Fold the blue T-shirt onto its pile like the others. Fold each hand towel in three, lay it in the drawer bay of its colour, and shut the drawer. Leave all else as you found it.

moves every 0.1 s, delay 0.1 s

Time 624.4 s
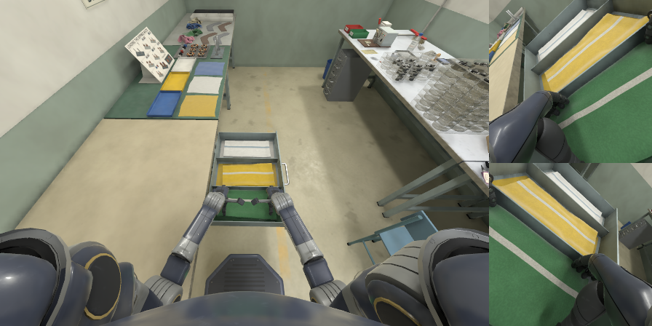C555 R530701332500600492501508600096t515484621i521613621m504609622r488601622l471598606e553633238 L473701333500600492498492400096t516521619i521386620m505388622r487398623l473402606e444634240 E500554

R500500489i500491504m500505500 L500500490t499492503i500499499m499491498r500497499
R500500489i500490505m500492504 L499499490i500511506m499500501r500499500
R500500490m500488504 L500499490t500497501i500514508m499506503
Rm500491503 Li500511506m499510505
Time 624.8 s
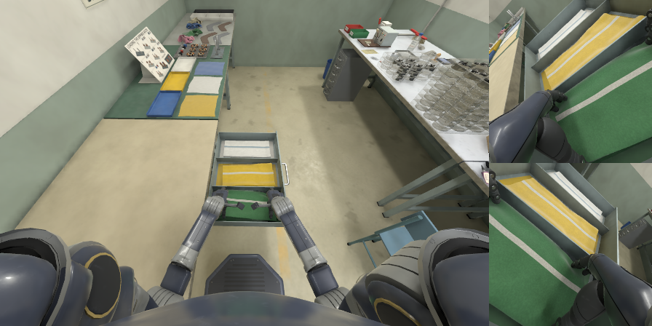C555 R530701327500600492501508600096t515488623i521606624m504613623r487607621l472604602e555633233 L473701328500600492498492400096t515513622i521385620m504377620r487392621l472396602e446633234 E500554

Rm500495501 Li500506503m500514505
Rm500497501 L499500500m500512503
Rm500497501
L500500499m500505501
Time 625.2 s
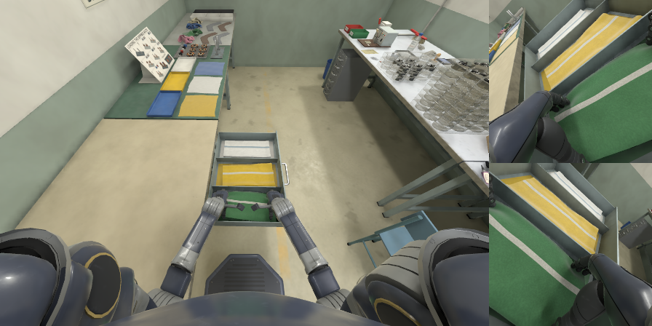C555 R530701327500600492501508600096t515488623i521606624m504607625r487607621l472604602e556632233 L473701328500600492498492400096t515512623i521394624m504391625r487393622l472396602e447633233 E500554

hold
Lm500503501
Rm499499500
hold
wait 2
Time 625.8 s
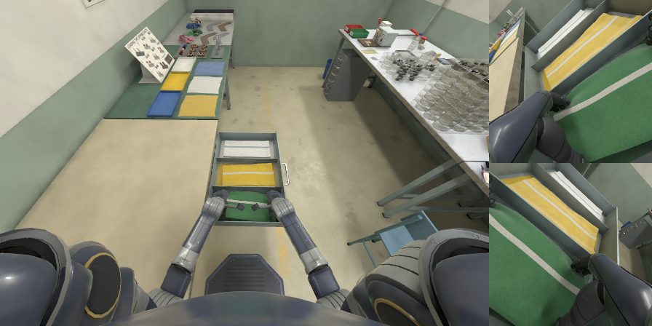C555 R530701327500600492501508600096t515488623i521606624m504606626r487607621l472604602e556632233 L473701328500600492498492400096t515512623i521394624m504394625r487393622l472396602e447633233 E500554

hold
Rm500500501 Lm500501500
hold
Rm501500500
hold
hold
Rm500501500
R499500499
hold
hold
Lm499500500
Rm500500499
hold
hold
Lm501500500
hold
Rm500499501
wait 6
Lm499500500
hold
hold
hold
hold
R500492499 L500492499
R500483499500500501500 L500482499
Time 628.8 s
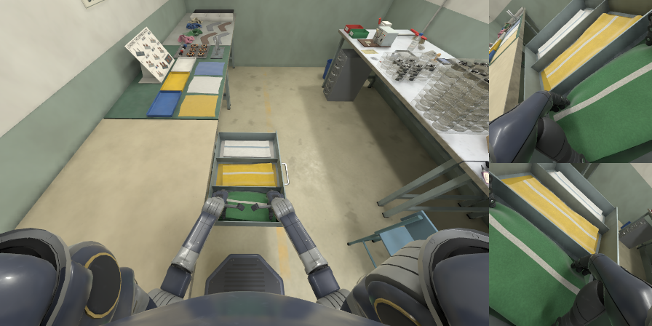C555 R530701327500600492501508600096t515488623i521606624m504606625r487607621l472604602e556632233 L473701328500600492498492400096t515512623i521394624m504394625r487393622l472396602e447633233 E500554

R501474498 L499473498m501500500
R501468496501500500500 L499467496501500500500
R501465493503500500500 L498464492503500500500
R502465489504500500500 L496464489504500500500
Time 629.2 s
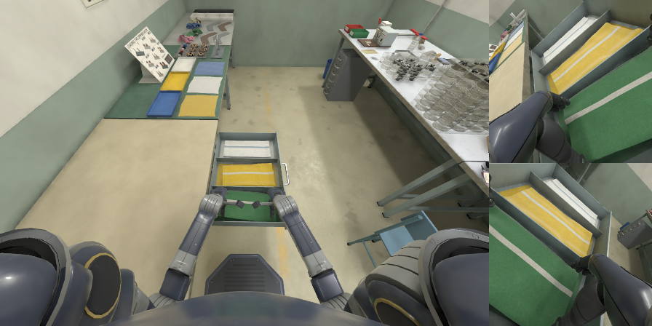C555 R530691326499600492501508600096t515488623i521606624m504606625r487607621l472604602e557632230 L473690327500600493499493400096t515512623i521394624m504394625r487393622l472396602e448632230 E500554

R503465487504500500500 L496465488504500500500
R503465487504500500500 L497466489504500501500
R503466487505500500500 L497466488505500501500
R502466487505500500500 L497465487505500500500
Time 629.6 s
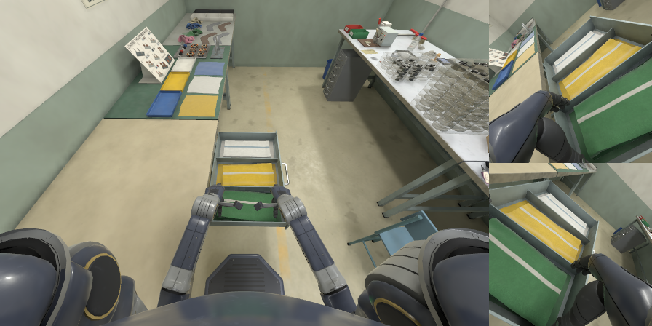C555 R531675322499600499501501600096t515488623i521606624m504606625r487607621l472604602e560630223 L471674323499600499499499400096t515512623i521394624m504394625r487393622l472396602e451630222 E500554

R502465486505500500500 L497465485505500500500
R504466485505500500500 L497466485505500500500
R504467485505500500500 L497467485505500500500
R503468485505500500500 L497469485505500500500e506489481
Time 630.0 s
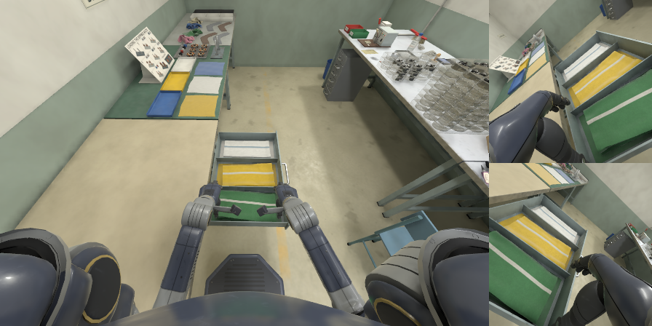C555 R533659316499600507501493600096t515488623i521606624m504606625r487607621l472604602e564626216 L470659317499600507499507400096t515512623i521394624m504394625r487393622l472396602e453626213 E500554

R502474488504500500500 L497475487504500500500e505490484
R501482491502500499500 L498482491e502493490
R500491495 L499491496501500500500e500497496
R499497499500500500500
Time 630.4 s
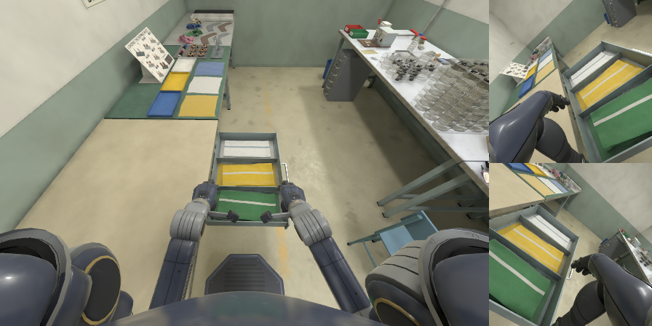C555 R534648311500599513501487599096t515488623i521606624m504606625r487607621l472604602e567623211 L469648312499599513499513401096t515512623i521394624m504394625r487393622l472396602e455622206 E500554

L500500500
hold
R500500499
hold
hold
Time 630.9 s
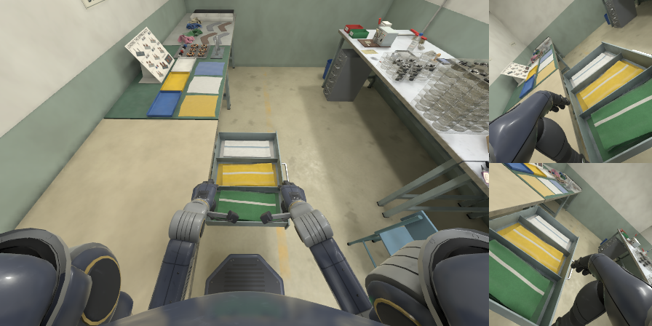C555 R534647311500599513501487599096t515488623i521606624m504606625r487607621l472604602e567623211 L469647312499599514499514401096t515512623i521394624m504394625r487393622l472396602e455621206 E500554

hold
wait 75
R506501502500500502500t500510502i500491502m500495500r500495500l500497502 L495497498
R514504505499500503500t500517502i500484502m500488500r500488500l501491504e501498496 L489494497
R523508507498500505500t500515501i500486501m500489500r500488500e499498496 L483490495
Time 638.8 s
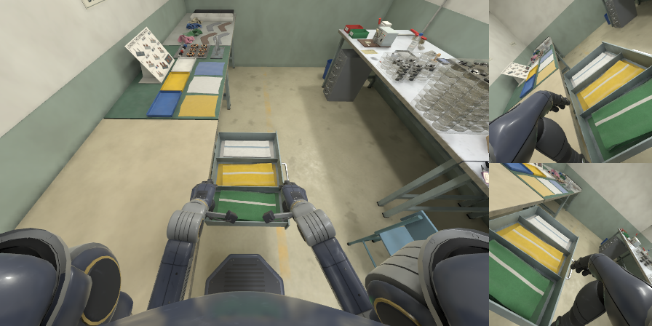C555 R536648311498599513501487599093t515494624i521600625m504603625r487603622l472602603e567623210 L468646312499599514499514401096t515512623i521394624m504394625r487393622l472396602e455621205 E500554

R530511510498499507500t500510500i500490500m500489500r500488500l500493503e496500497 L478488494500499499500
R532512512498499508500t500509500i500491500m500488500r500488500l500492503 L475487493
R530513514498499508500t500511500i500490500m500488500r500488500l500485503 L473487493500499500500
R526517515498500509500t500511500i500491500m500488500r500488500l500483502 L471487493
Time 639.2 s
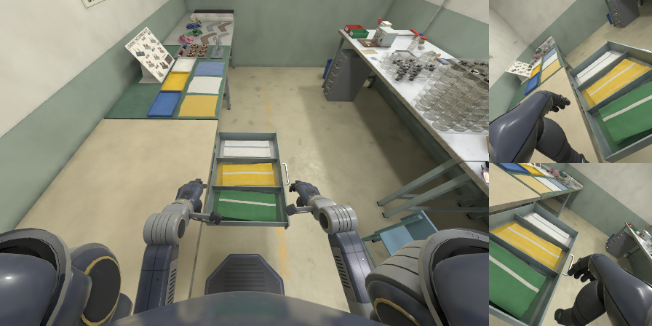C555 R548653316487599509501491600061t515510625i521584626m504586626r487586622l472590608e565623210 L458641309500599514500514401096t515512623i521394624m504394625r487393622l472396602e455620204 E500554

R522520516497500509500t500509500i500489500m500488500r500488500l500488500 L469487493500498500500
R517522516497499510500t500509500i500487500m500488500r500488500l500490500 L468487493501498500500
R512524516498499510500t500510500i500486500m500487500r500488500l500489500 L467489493501498500500
R510527515499500510500t500511499i500487499m500487499r500488500l500488500 L467490494501498500500
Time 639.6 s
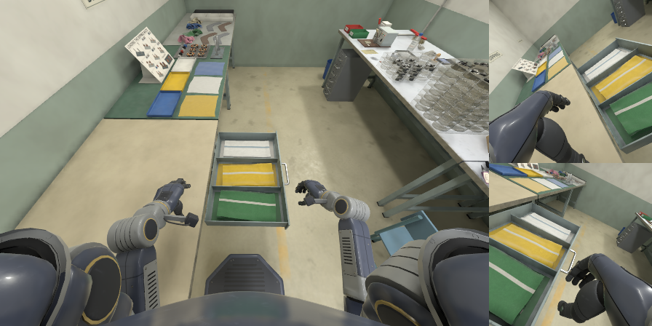C555 R557662323472596505501495600033t515522625i521569626m504571626r487570622l472572609e561628219 L444635306500599515502515401096t515512623i521394624m504394625r487393622l472396602e458620204 E500554

R508530515499500510500t500511499m500494499r500495500l500495500 L467491494501498500500
R507531514498500509500t500504500m500495500r500495500l500495500 L469492493501498500500
R506532512498500509500t500503500m500497500r500497500 L472493493501498500500
R504533507499500508500t500499500m500501500 L475495494501498501500
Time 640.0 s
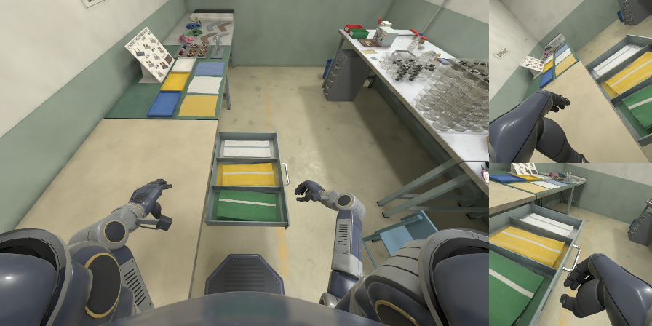C555 R560676330458591502501498600013t515532624i521559625m504561625r487561622l472562610e553632230 L430631304500599517505517402096t515512623i521394624m504394625r487393622l472396602e461623211 E500554

R501534503499500507500t500506498i500497499m500500499 L478497493
R496534500t500503500i501500500m500499500 L483499492500499500500
R493532499t500505499i500499500 L487500493
R492525499t501510497i500496499m500497499 L491500494
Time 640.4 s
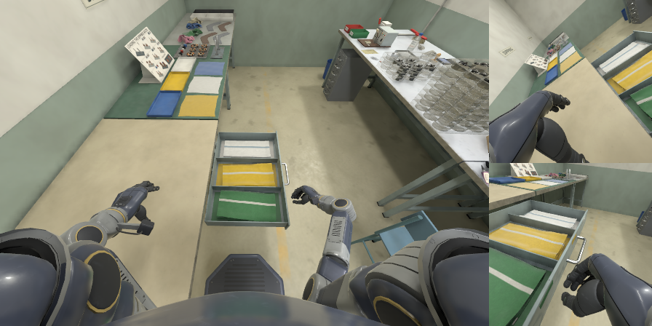C555 R559691331450587501501500600008t515536624i521558625m504560625r487559622l472561610e548634240 L421630301499598517507518402096t515512623i521394624m504394625r487393622l472396602e461626217 E500554

R492516499t500498500i500501500m500501500 L494499495
R495508499t500502500i500499500m500499500
Rt500506499i500497499m500498500
Rt501512496i499494498m500496499
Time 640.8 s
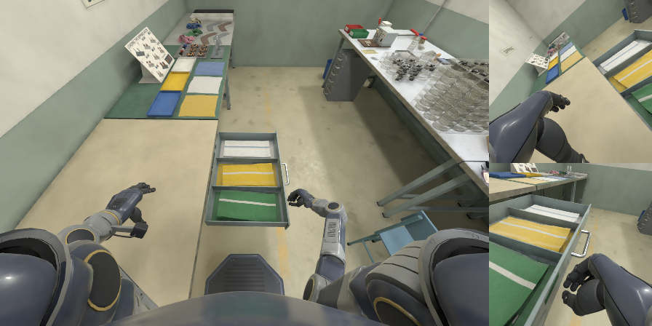C555 R556697331450587501501500600003t516540623i521556625m504558625r487559622l472561610e548634240 L419630300499598517507517402096t515512623i521394624m504394625r487393622l472396602e461627219 E500554

Rt499494502i500503501m500501501
Rm500502501
R497500500500500501500
R493500500
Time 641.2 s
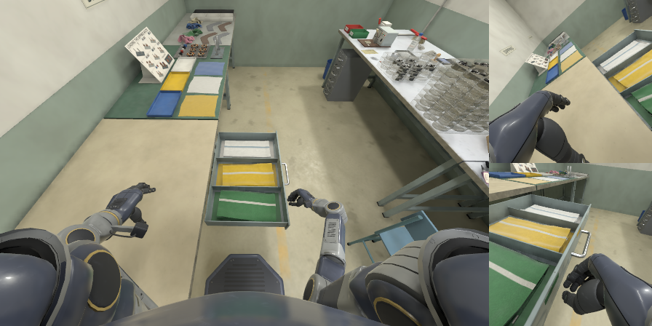C555 R556697331450587501501500600006t515537624i521557625m504558625r487559622l472561610e548634240 L419630300499598517507517402096t515512623i521394624m504394625r487393622l472396602e461627219 E500554

R491500500
R491500500
R489500500
R485500499i500501500
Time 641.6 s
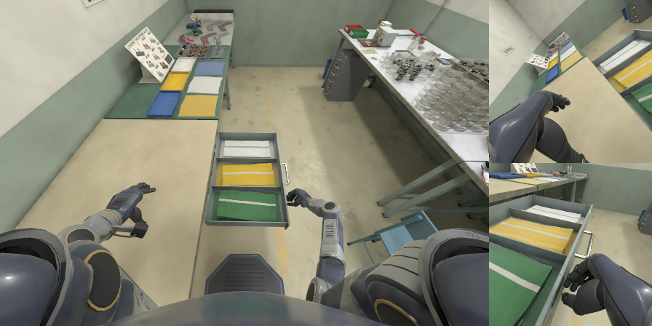C555 R553698332450587501502500600007t515536624i521557625m504558625r487559622l472561610e549633238 L419630300499598517507517402096t515512623i521394624m504394625r487393622l472396602e461627219 E500554

R481500499
R478500499
R474500499i501502501
R470500499
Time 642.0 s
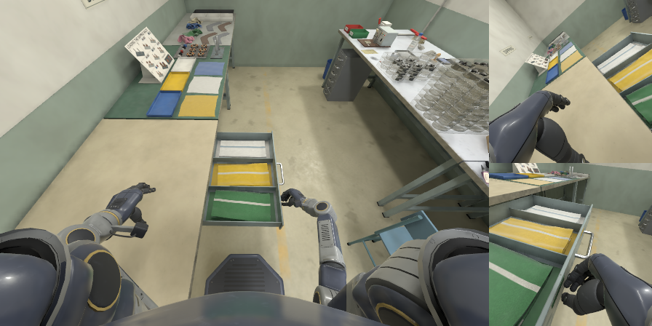C555 R545698332450587501502500600008t515536625i520558625m504558625r487559622l472561610e552633234 L419630300499598517507517402096t515512623i521394624m504394625r487393622l472396602e461627219 E500554

R467500499
R466500500
R466499501
R465499501
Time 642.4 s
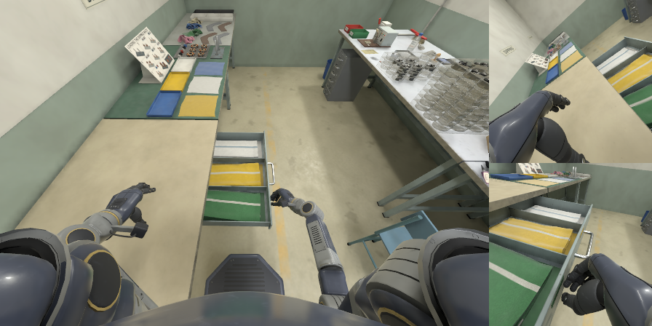C555 R532698332450587501502500600008t515536625i521558625m504558625r487559622l472561610e556632232 L419630300499598517507517402096t515512623i521394624m504394625r487393622l472396602e461627219 E500554

R465499500
R464500499i501503501
R465499499
R466499499
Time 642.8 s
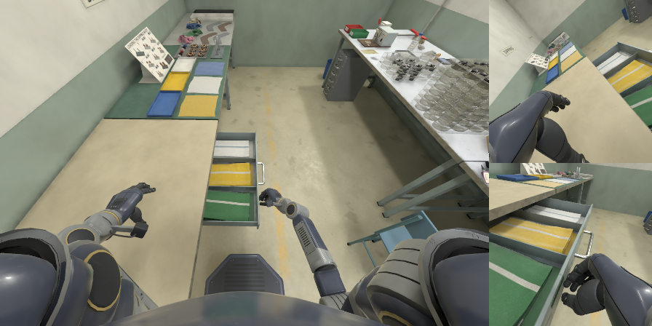C555 R518698332450587501501500600008t515536625i521558625m504558625r487559622l472561610e557632232 L419630300499598517507517402096t515512623i521394624m504394625r487393622l472396602e461627219 E500554

R466499500
R466499500
R465499500
R465499500i500502501
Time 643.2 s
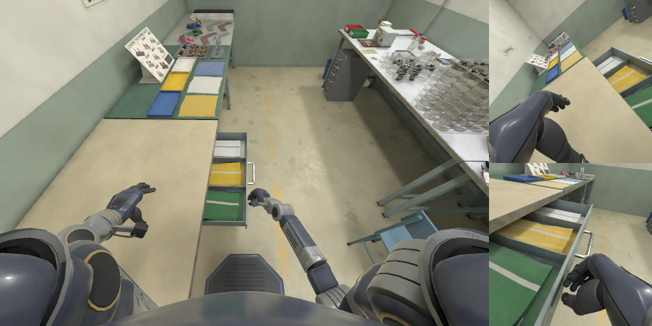C555 R504698332450587501502500600008t515536625i521558625m504558625r487559622l472561610e556633235 L419630300499598517507517402096t515512623i521394624m504394625r487393622l472396602e461627219 E500554

R465499500
R466499500
R466499500i500503500
R466499500
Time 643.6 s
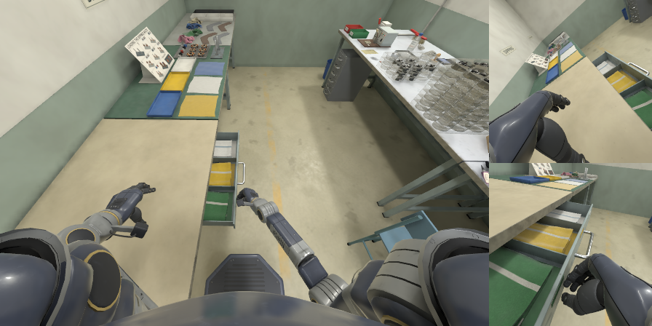C555 R490698333450587501501500600008t515536625i521558626m504558625r487559622l472561610e553633240 L419630300499598517507517402096t515512623i521394624m504394625r487393622l472396602e461627219 E500554

R468499500
R470499500
R473499500
R475499499i501502501
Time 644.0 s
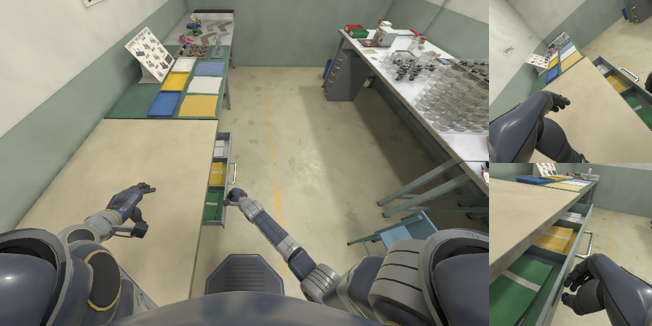C555 R477698333450587501501500600008t515536625i521559625m504558625r487559622l472561610e549634245 L419630300499598517507517402096t515512623i521394624m504394625r487393622l472396602e461627219 E500554

R478498500
R480498500
R483498500i501501500
R485498499
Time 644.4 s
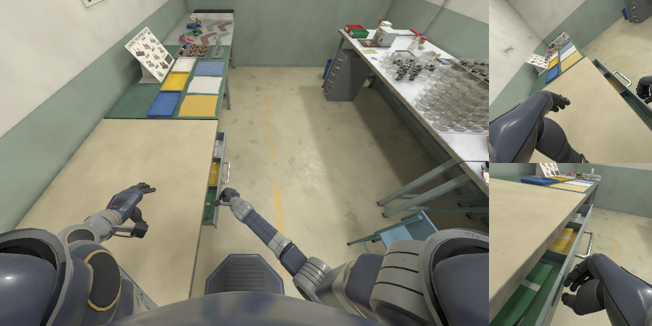C555 R468697333450587501501500600008t515536625i521559626m504558625r487559622l472561610e545633249 L419630300499598517507517402096t515512623i521394624m504394625r487393622l472396602e461627219 E500554

R488499499
R490499500
R494500500i500499500
hold
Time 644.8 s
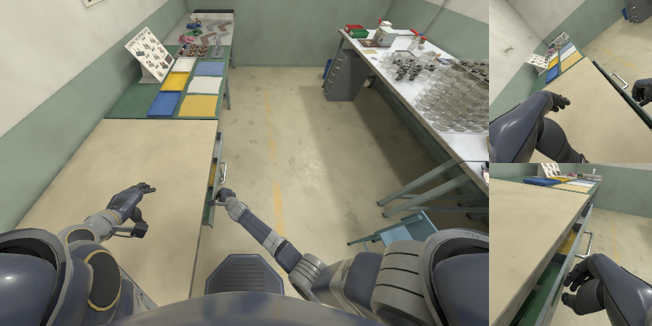C555 R464698333450587501501500600009t515536625i521560625m504558625r487559622l472561610e542633252 L419630300499598517507517402096t515512623i521394624m504394625r487393622l472396602e461627219 E500554

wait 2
R499499499
R497499499
R495499499
R494500499i500499501e493499499
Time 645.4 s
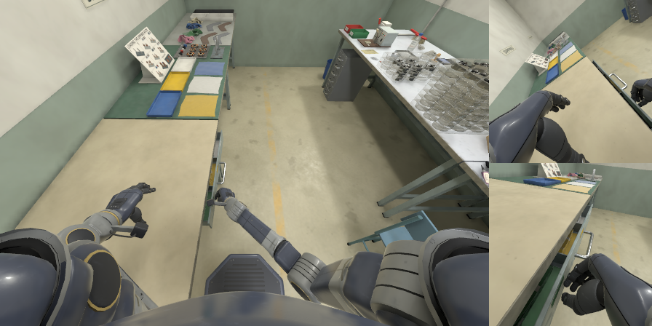C555 R463697333450587501501500600008t515536625i521559625m504558625r487559622l472561610e541633252 L419630300499598517507517402096t515512623i521394624m504394625r487393622l472396602e461627219 E500554

R494500499e493499499
R495500499e496499501
R495499500
R495499500i500500499
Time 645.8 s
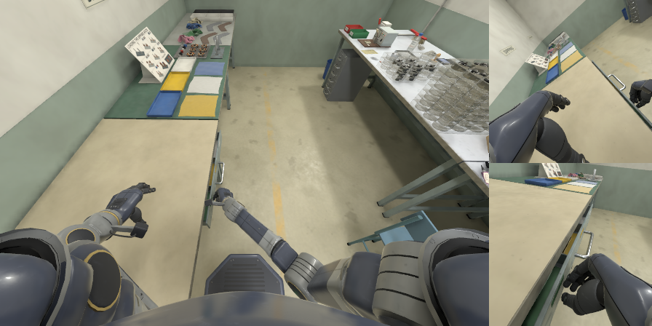C555 R461698333450587501501500600008t515536625i521558626m504558625r487559622l472561610e539633252 L419630300499598517507517402096t515512623i521394624m504394625r487393622l472396602e462627219 E500554

R494499499i500501499
R495499499
R495498499
R495498499
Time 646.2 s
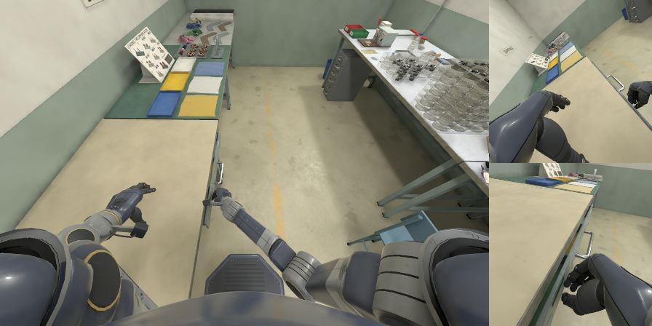C555 R459698333450587501501500600008t515536625i520558625m504558625r487559622l472561610e538632253 L419630300499598517507517402096t515512623i521394624m504394625r487393622l472396602e462627219 E500554

R494498500i501500500
R494499500i501500500
R495499499
R495499499
